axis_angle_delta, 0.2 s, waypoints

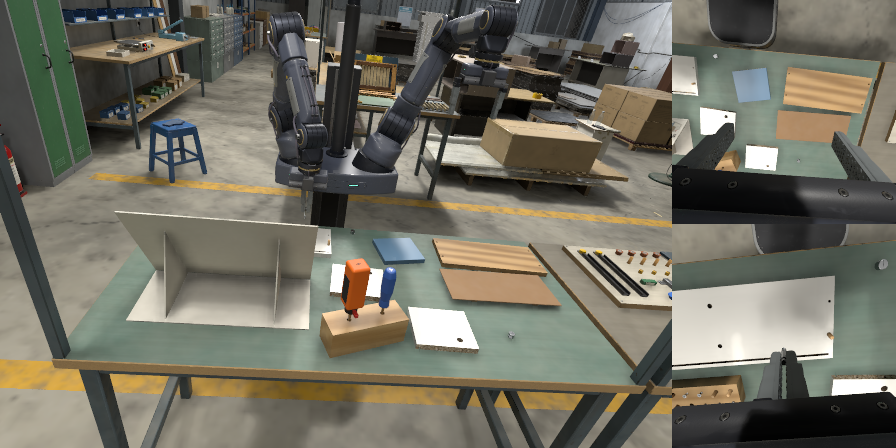R 428 -107 135, 1 -1 -100, 0 100 -1, 5. L 410 331 465, 0 0 -100, 0 100 0, 110. Base. Camera 1476 -105 682, -87 8 -49, 3 99 11

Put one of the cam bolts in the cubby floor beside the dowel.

right position: -2.7 4.9 -1.0; rotation: 0.92 0.32 0.22 0.3; gripper: 0.0
left position: 0.0 0.0 0.0
base: 0.0 0.0 0.0
